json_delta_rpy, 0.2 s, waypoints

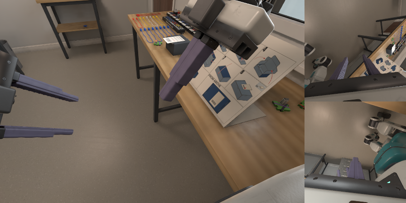R 329 -136 249, 0 53 -85, -100 0 0, 0. L 395 66 200, 35 -45 -82, 77 -36 53, 60. Base. Camera 145 -30 441, 65 -26 -71, -37 -93 0

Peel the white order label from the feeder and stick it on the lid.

{"right": {"position": {"x": -0.1, "y": -0.6, "z": 0.0}, "rotation": {"roll": 0.1, "pitch": 0.0, "yaw": 0.0}}, "left": {"position": {"x": 0.8, "y": -1.0, "z": -0.1}, "rotation": {"roll": 0.1, "pitch": 0.0, "yaw": 0.0}}, "base": {"forward": 1.6, "left": 0.2, "turn_left": 0.3}}
